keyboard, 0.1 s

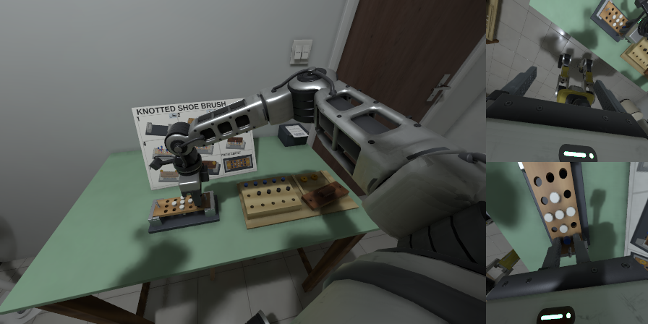R -139 399 318, 0 100 0, -19 0 98, 25. L -270 65 60, 0 100 0, 86 0 52, 110. Base. Head -31 39. Camera 472, 0 63 78, 100 0 0

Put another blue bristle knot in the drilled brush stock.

R> d5 r13 w2
